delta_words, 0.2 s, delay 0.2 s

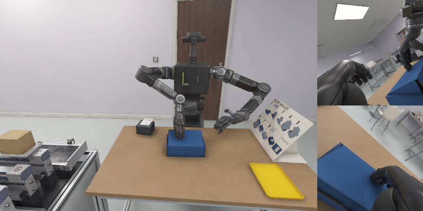R 137 614 1017, 0 100 4, -6 4 -100, 92, tips 15 -6 125, 21 102 125, 4 101 125, -13 100 122, -27 95 107. L 361 569 972, -67 66 -35, 51 75 43, 59, tips 15 -10 125, 21 -83 125, 4 -83 125, -13 -84 122, -27 -86 109. Base. Camera 727, -1 37 93, 100 3 0

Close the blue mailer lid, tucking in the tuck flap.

R down 7 away 9 tipaway 9 tipright 1 open 4t500495499i499503500m500508501r500505500l499508496 L right 0 tipaway 0 close 1t500500500i500500500m500500500r500500500l500500500 B500500500
